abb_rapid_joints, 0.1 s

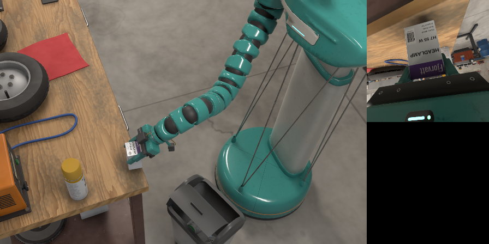R joints -31 19 -5 17 -38 -29 34, 809 142 971, 76 -11 -64, 14 99 0, 59. Torso joints 643. Camera 1001 1007 2428, -24 -52 -82, -93 36 4
MoveAbsJ [-31.5,19.4,-4.7,17.1,-38.2,-28.9,34.0], vmax, fine, tool0;
g_MoveTo 59.1;
Set_torso [642.9];

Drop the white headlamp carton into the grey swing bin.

MoveAbsJ [-35.1,18.0,-5.3,20.3,-40.8,-31.1,29.1], vmax, fine, tool0;
g_MoveTo 55.6;
